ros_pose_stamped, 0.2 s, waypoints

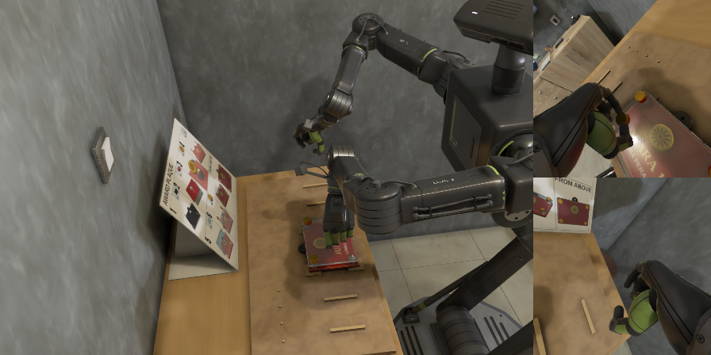R 442 -303 129, 0 0 -100, 64 -77 1, 21, tips 17 22 106, 17 72 108, 7 43 74, -10 41 65, -21 39 60. L 431 48 73, 2 0 -100, -25 -97 0, 9, tips 18 -30 106, 18 -63 108, 7 -45 63, -10 -43 56, -22 -42 51. Base. Camera 550 970 992, 2 -80 -59, -99 6 -11
right_pose: {position: {x: 0.4419, y: -0.3029, z: 0.1293}, orientation: {x: 0.941, y: 0.339, z: 0.002, w: 0.002}}
right_gripper: {position: 0.0207}
right_thumb: {thumb_x: 0.0170, thumb_y: 0.0222, thumb_z: 0.1063}
right_index: {index_x: 0.0165, index_y: 0.0724, index_z: 0.1079}
right_middle: {middle_x: 0.0067, middle_y: 0.0434, middle_z: 0.0736}
right_ring: {ring_x: -0.0101, ring_y: 0.0407, ring_z: 0.0654}
right_little: {little_x: -0.0215, little_y: 0.0390, little_z: 0.0595}
left_pose: {position: {x: 0.4314, y: 0.0478, z: 0.0726}, orientation: {x: 0.992, y: -0.126, z: 0.009, w: 0.000}}
left_gripper: {position: 0.0086}
left_thumb: {thumb_x: 0.0180, thumb_y: -0.0305, thumb_z: 0.1060}
left_index: {index_x: 0.0180, index_y: -0.0631, index_z: 0.1079}
left_middle: {middle_x: 0.0065, middle_y: -0.0451, middle_z: 0.0629}
left_ring: {ring_x: -0.0100, ring_y: -0.0432, ring_z: 0.0556}
left_little: {little_x: -0.0220, little_y: -0.0421, little_z: 0.0510}
base: {forward: 0.0000, left: 0.0000, turn_left: 0.000}

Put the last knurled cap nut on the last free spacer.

right_pose: {position: {x: 0.4421, y: -0.3029, z: 0.1291}, orientation: {x: 0.941, y: 0.339, z: 0.002, w: 0.003}}
right_thumb: {thumb_x: 0.0169, thumb_y: 0.0232, thumb_z: 0.1063}
right_index: {index_x: 0.0164, index_y: 0.0724, index_z: 0.1079}
right_middle: {middle_x: 0.0067, middle_y: 0.0439, middle_z: 0.0731}
right_ring: {ring_x: -0.0101, ring_y: 0.0407, ring_z: 0.0655}
right_little: {little_x: -0.0209, little_y: 0.0391, little_z: 0.0586}
left_pose: {position: {x: 0.3840, y: 0.0769, z: 0.0598}, orientation: {x: 1.000, y: 0.000, z: 0.001, w: -0.002}}
left_gripper: {position: 0.0000}
left_thumb: {thumb_x: 0.0184, thumb_y: -0.0353, thumb_z: 0.1041}
left_index: {index_x: 0.0188, index_y: -0.0580, index_z: 0.1058}
left_middle: {middle_x: 0.0066, middle_y: -0.0443, middle_z: 0.0636}
left_ring: {ring_x: -0.0103, ring_y: -0.0426, ring_z: 0.0557}
left_little: {little_x: -0.0216, little_y: -0.0422, little_z: 0.0512}
base: {forward: 0.0000, left: -0.0002, turn_left: 0.000}
